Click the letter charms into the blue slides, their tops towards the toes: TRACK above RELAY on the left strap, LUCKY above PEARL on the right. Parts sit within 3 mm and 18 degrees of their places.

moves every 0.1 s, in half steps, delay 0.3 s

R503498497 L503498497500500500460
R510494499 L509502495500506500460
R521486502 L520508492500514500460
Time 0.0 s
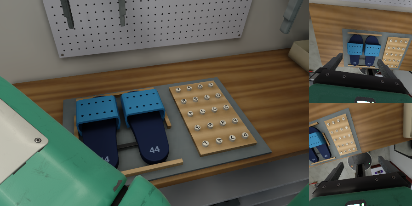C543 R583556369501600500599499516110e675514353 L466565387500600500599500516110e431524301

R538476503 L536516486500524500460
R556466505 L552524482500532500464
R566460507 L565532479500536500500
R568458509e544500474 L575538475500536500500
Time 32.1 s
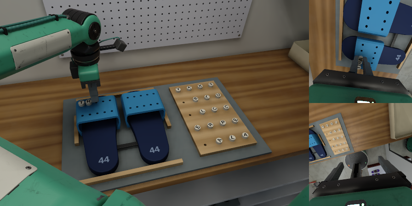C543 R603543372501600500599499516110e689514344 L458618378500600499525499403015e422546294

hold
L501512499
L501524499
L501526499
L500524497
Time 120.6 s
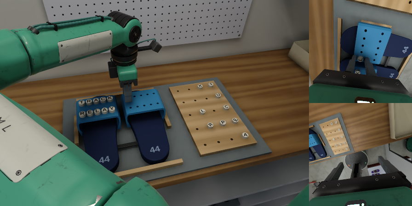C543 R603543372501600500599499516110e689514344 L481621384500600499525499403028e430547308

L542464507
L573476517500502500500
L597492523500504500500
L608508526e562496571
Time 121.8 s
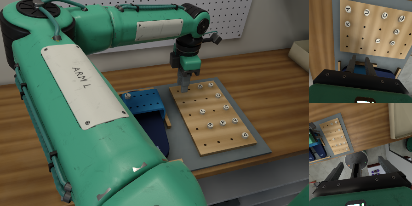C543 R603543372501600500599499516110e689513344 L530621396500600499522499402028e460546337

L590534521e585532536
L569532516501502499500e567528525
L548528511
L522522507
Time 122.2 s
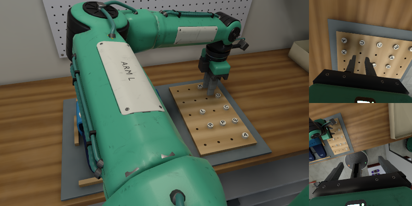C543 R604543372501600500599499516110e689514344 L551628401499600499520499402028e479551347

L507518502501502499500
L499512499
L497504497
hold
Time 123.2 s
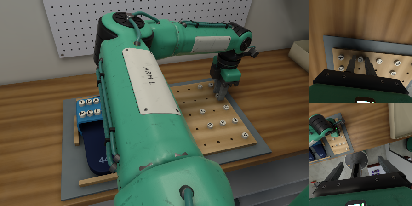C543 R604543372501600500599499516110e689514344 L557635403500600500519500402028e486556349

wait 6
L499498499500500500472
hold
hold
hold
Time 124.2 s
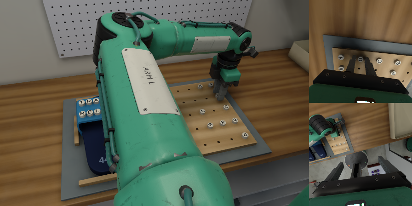C543 R604543372501600500599499516110e689514344 L557635403500600500519500402028e485556349

L497492497
L497482497
L493466495
L482454492
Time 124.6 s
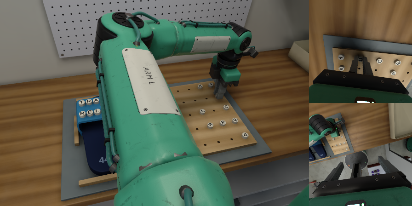C543 R604543372501600500599499516110e689514344 L557634403500600500519500402016e485556349

L458446487500498500500e464468487
L431446482e440464476
L413452476500496500500e428468469
L402458473
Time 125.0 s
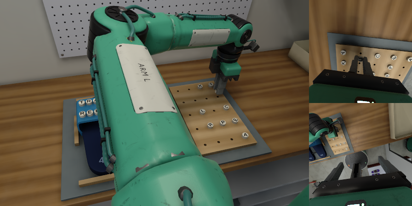C543 R604543372500600500599500516110e689514344 L553626402500600500519500402016e481551347

L398464472
L397468470499498501500
L397474470e427486450
L395478471500498500500e427486445
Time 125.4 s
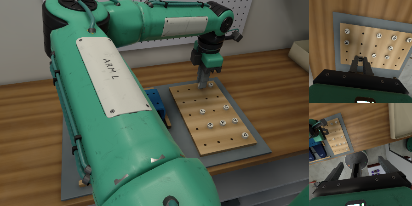C543 R603543372501600500599499516110e689514344 L534617397500600500521500402016e463545339

L395480471500498500500
L394486470
L398490472499498501500
L405496473500496500500e449500444
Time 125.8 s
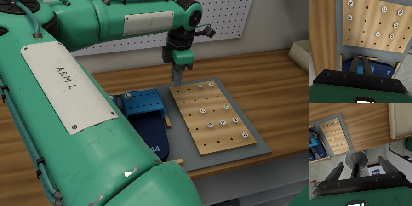C543 R603543372501600500599499516110e689514344 L512612392500600500522500403016e447542327

L420502478500496500500
L436510483
L458514487
L478514493
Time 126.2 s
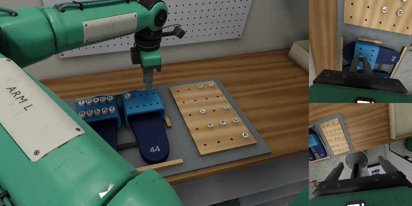C543 R603543372501600500599499516110e689514344 L494612387500600500524500403016e437543317

L492512497
hold
L500502497
hold
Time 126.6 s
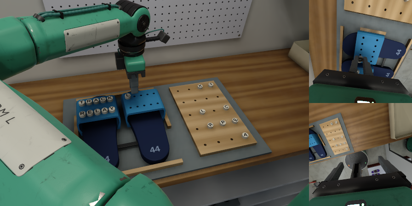C543 R603543372501600500599499516110e689514344 L486615385500600500525500403016e432544311

hold
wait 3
L504498499
hold
hold
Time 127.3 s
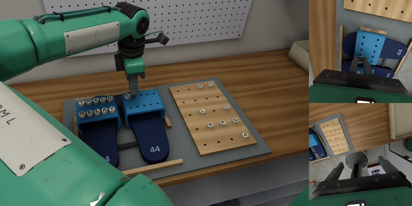C543 R603543372501600500599499516110e689514344 L486615385500600500525500403016e432545311

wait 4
L501506499
L503514500
L500522500
L500522500
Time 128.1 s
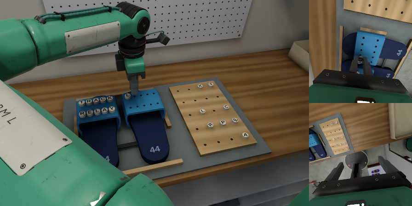C543 R603543372501600500599499516110e689514344 L486616385500600500525500403016e432545311

L500514497
hold
hold
hold
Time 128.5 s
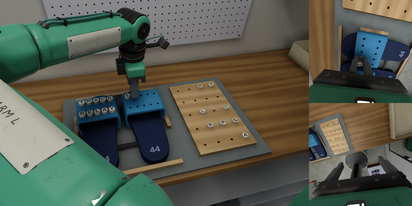C543 R603543372501600500599499516110e689514344 L486620385500600500525500403016e432547312

L501512499
L501524499
L501526499
L501524499
L501510499
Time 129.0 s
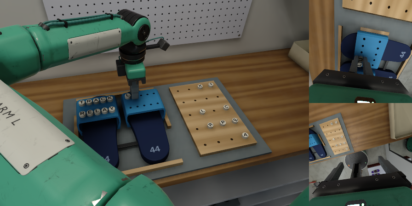C543 R603543371501600500599499516110e689514345 L486620385500600500525500403016e432547312

L501496499e504494504
L501492499
hold
hold
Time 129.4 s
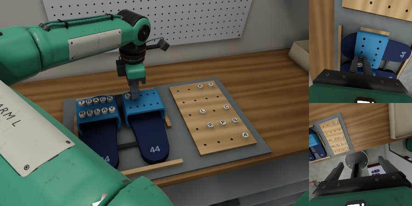C543 R603543372501600500599499516110e689514345 L486620385500600499525499403015e433547312

hold
hold
L501494499
hold
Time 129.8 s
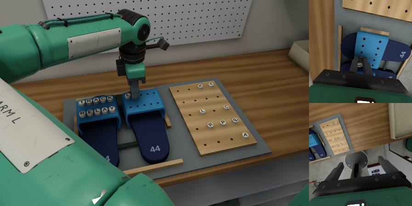C543 R603543372501600500599499516110e689514344 L486620385500600500525500403016e432546312

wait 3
L500498497
L499500496
L499502496
L499502496500500500512
hold
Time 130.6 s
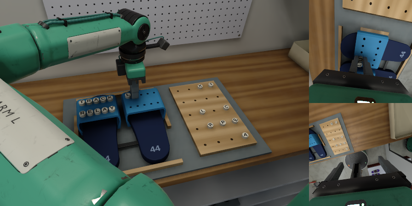C543 R603543372501600500599499516110e689514344 L486620385500600500525500403016e432546312

hold
hold
L501498499
L501488499
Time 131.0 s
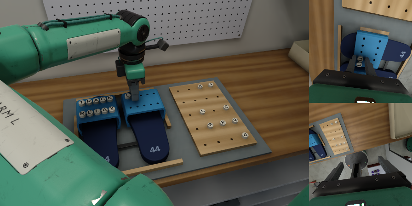C543 R603543372501600500599499516110e689514344 L486620385500600500525500403028e432547311

L504476499
L521468499
L544470500
L572482502499498501500e535484541
L593496501
L608508502
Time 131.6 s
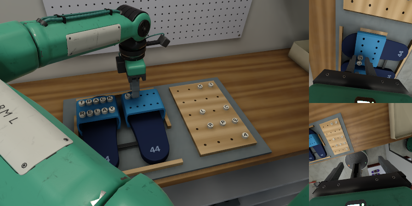C543 R603543372501600500599499516110e689514344 L489616385500600500525500403028e434545313

L609516503
L607520505501498499500e565506562
L609522503e568506560
L610524502500498500500e573514558
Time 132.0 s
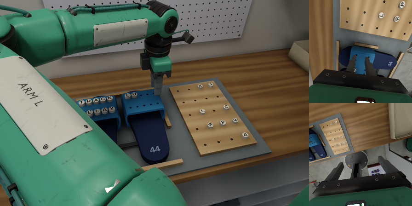C543 R603543372501600500599499516110e689514344 L508616386500600499526499403028e444544325

L606526503500498500500e580516557
L607530505
L603532503
L598530503501498499500
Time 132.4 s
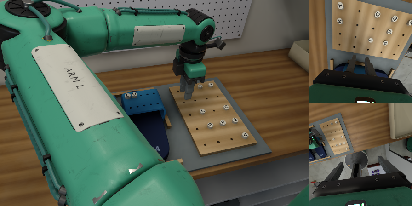C543 R603543372501600500599499516110e689514344 L531621387500600499527499404028e459546337

L589530502e576522536
L568530500e563520527
L545528499e542518516
L523524498
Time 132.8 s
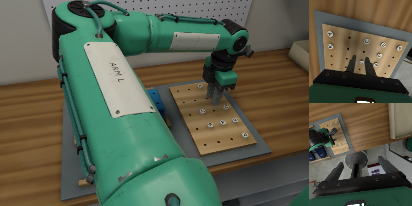C543 R604543372501600500599499516110e689514344 L553628388500600499528499404028e476550345

L507516499
L497508500
L497504497
hold
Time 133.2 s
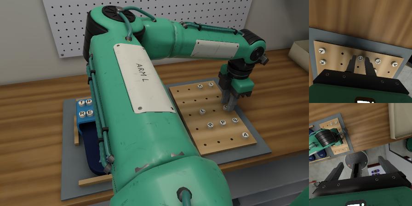C543 R604543372501600500599499516110e689514344 L562633388500600500528500404028e482553348

L499500499
hold
hold
hold
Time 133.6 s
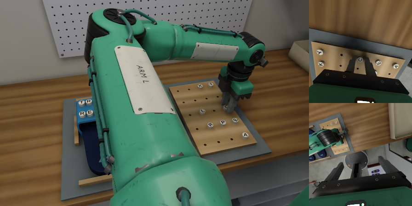C543 R604543372501600500599499516110e689514344 L561635388500600500528500404028e482554348

hold
L497498497
L494498497
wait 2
L500498497
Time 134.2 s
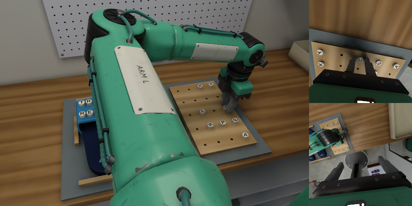C543 R604543372501600500599499516110e689514344 L561635389500600500528500404028e482554348

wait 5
L499498499500500500472
hold
hold
hold
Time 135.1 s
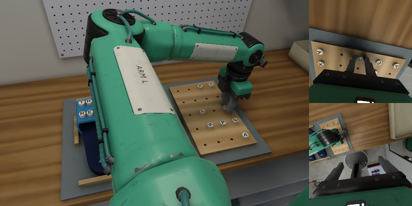C543 R604543372501600500599499516110e689514344 L561635388500600500528500404024e482554348

L499492499
L499482499
L492468497
L480456496
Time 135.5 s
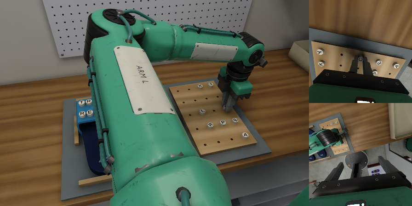C543 R604543372501600500599499516110e689514344 L561634389500600500528500404015e482554348

L459448497
L435450494e446472476
L414454495e432470467
L405458495500502500500e427476461
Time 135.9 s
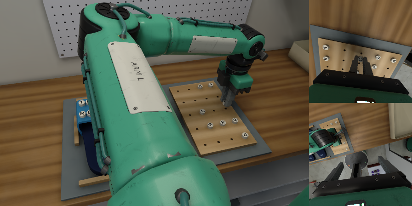C543 R604543372500600500599499516110e689514344 L559628389500600500528500404015e479551347

L403466494e431486460
L400470494e428488454
L397472494499502501500e433492453
L397474494e437494452
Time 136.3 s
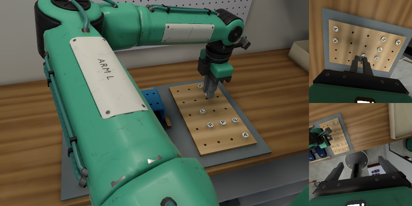C543 R603543372501600500599499516110e689514344 L538618388500600500527500404015e462544338

L397480494500502500500e441494451
L397484494
L401488496
L404496496
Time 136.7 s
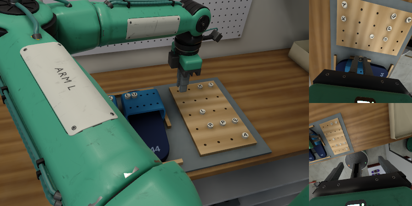C543 R603543372501600500599499516110e689514344 L519613387500600500526500404015e451543330

L420502495500502500500
L436510496
L459512497e488506487
L477514499e496502496
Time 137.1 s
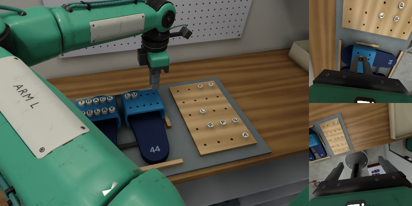C543 R603543372501600500599499516110e689514344 L499612387500600500526500403015e439543319

L492508500
L499504499
hold
L501500499
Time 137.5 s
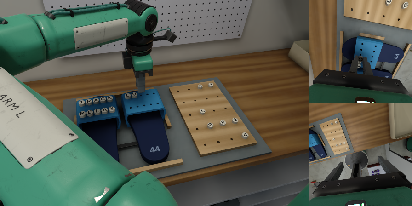C543 R603543372501600500599499516110e689514344 L491615387500600500525500403015e435544314

hold
hold
hold
hold
hold
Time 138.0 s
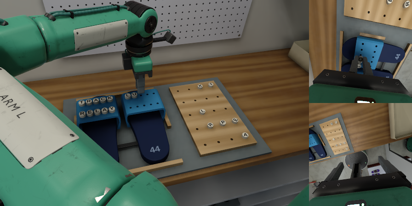C543 R603543372501600500599499516110e689514344 L491615387500600500525500403015e434545314

L503498497
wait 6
L501506499
L501516499
L501522499
L501522499
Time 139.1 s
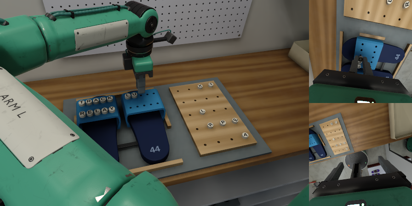C543 R603543372501600500599499516110e689514344 L491616387500600500525500403015e435545314

L501514499
hold
hold
hold
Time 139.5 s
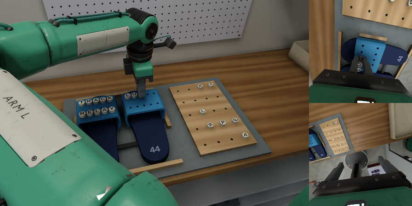C543 R603543372501600500599499516110e689514344 L491620387500600500525500403015e435547315

L500514497
L500524497
L500526497
L501522499
L501510499
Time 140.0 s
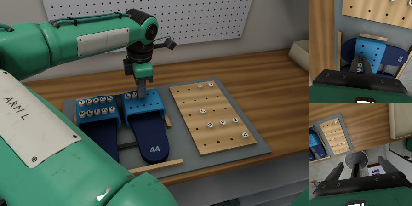C543 R603543371501600500599499516110e689514345 L491620387500600500525500403015e435547315

L501496499
L501492499
hold
hold
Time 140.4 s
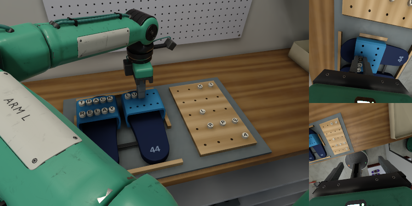C543 R603543372501600500599499516110e689514345 L491620387500600500525500403015e435547315

hold
hold
hold
hold
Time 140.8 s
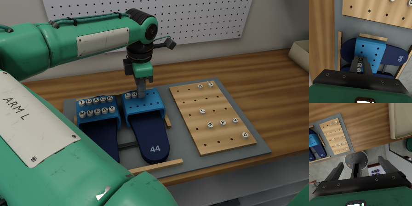C543 R603543372501600500599499516110e689514344 L491620387500600500525500403015e435547315

hold
hold
L500498497
L499500496
hold
L499502496499500501513
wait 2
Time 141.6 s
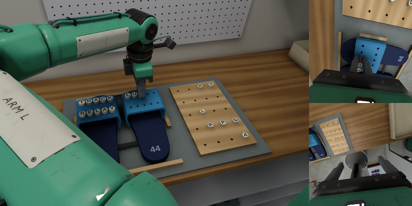C543 R603543372501600500599499516110e689514344 L491620387501600500525500403015e435547315

hold
L500496497
L500488497
L503476500e505488506
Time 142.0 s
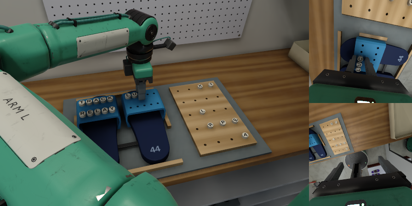C543 R603543372501600500599499516110e689514344 L491620386500600499525499403028e435548315

L517468506e514484515
L535464517e526484528
L560480529e542492546
L579496542e560496562
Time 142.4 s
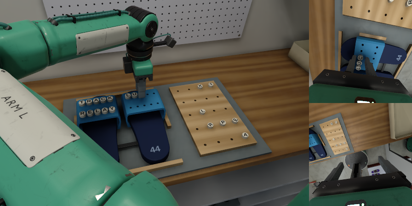C543 R603543372501600500599499516110e689513344 L492616387500600499525499403028e435545315

L589514546
L590522548
L593528548
L590530548e584520562
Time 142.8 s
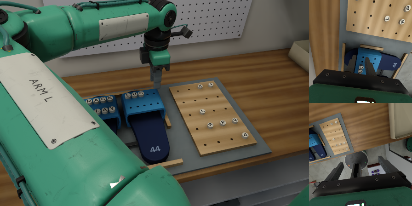C543 R603543372501600500599499516110e689514344 L507615395500600499525499403028e446544327

L587534545e587518556
L584534545503500500500
L582538542
L573538539
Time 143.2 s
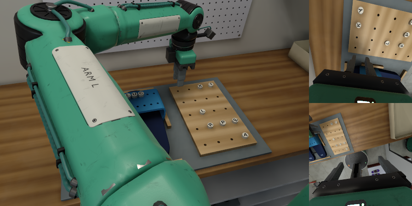C543 R603543372501600500599499516110e689514344 L523621404500600499525499403028e459548337

L555536528
L536530519
L515524508
L504516502
